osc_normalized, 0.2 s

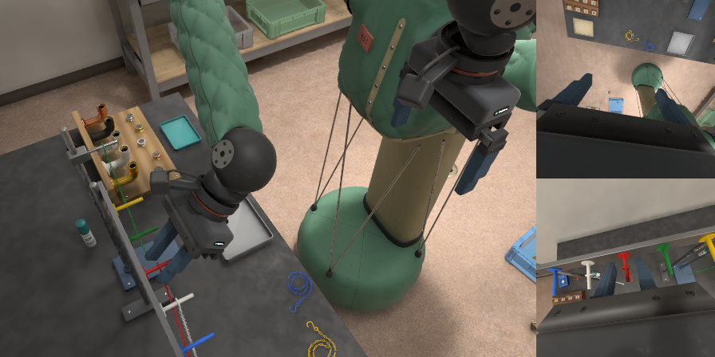R 819 375 1215, 70 4 -71, 7 -100 1, 34. L 485 498 1422, 0 0 -100, 0 -100 0, 110. Camera 833 745 1827, -29 -56 -77, -89 46 1

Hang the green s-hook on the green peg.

[0.000, 0.000, 0.000, 0.000, 0.000, 0.000, 0.39, 0.000, 0.000, 0.000, 0.000, 0.000, 0.000, -1.00]
